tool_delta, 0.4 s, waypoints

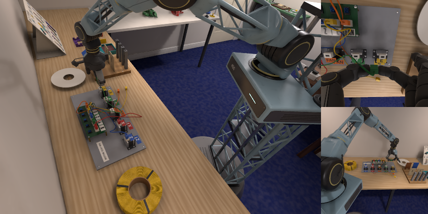R -255 617 750, 1 100 6, -51 -5 86, 13, tips 0 -20 158, 30 95 176, 0 16 160, -30 107 171. Base. Camera 762, 9 72 69, 99 -12 0

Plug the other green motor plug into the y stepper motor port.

R496440529500495500488t500506497i500500500m500491495r500502499 B500500500
